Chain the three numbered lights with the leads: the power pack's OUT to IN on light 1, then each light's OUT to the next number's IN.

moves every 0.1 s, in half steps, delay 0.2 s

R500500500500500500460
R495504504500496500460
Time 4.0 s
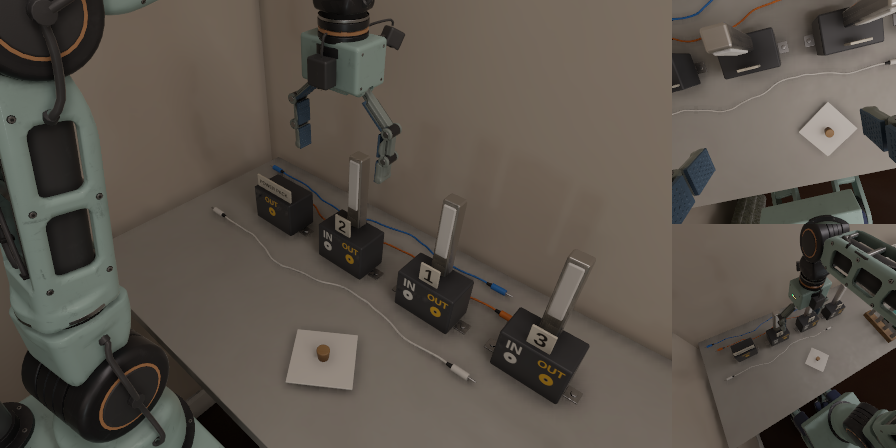C539 R505591401501600500576500435138e447521335

R488508511501492498460
R472516525501482498460
R456528538504472498460
R444536549506464499460
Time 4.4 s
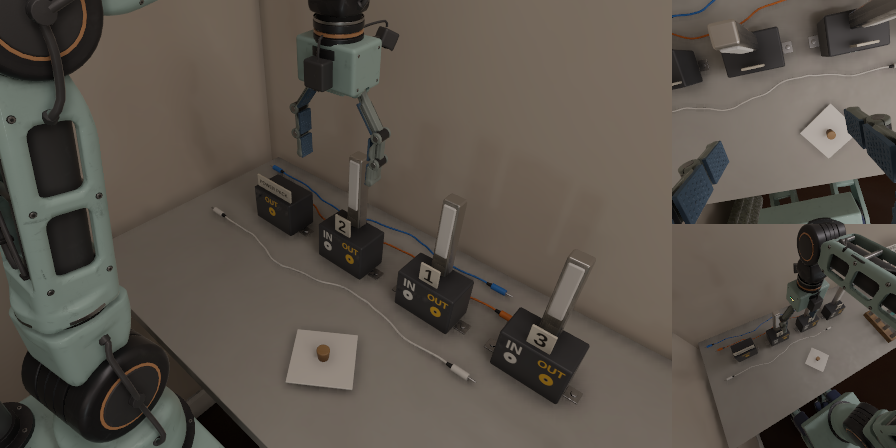C539 R503592403501600501579499438109e447521335

R438540555506458499460
R435544560506454499460
R434544562507454497460
R432544561508454498500
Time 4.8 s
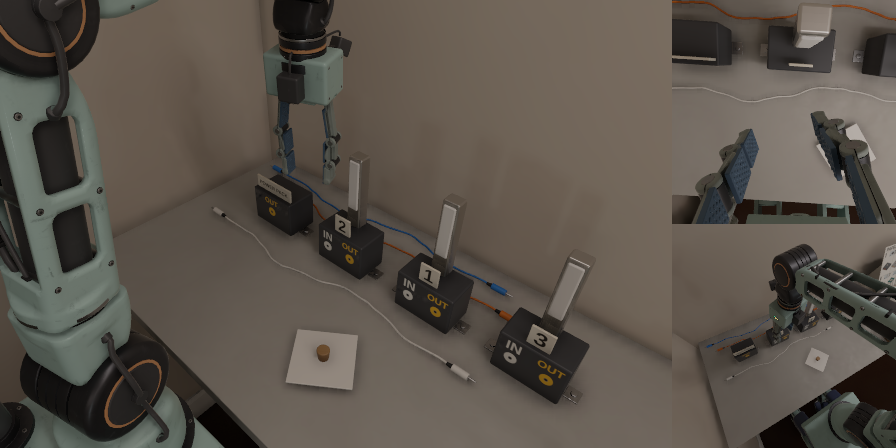C539 R490600414502600504593500463051e445521335

R433542559507454500500
R435542560506454502500
R436542561506456502500
R436542561509456501500
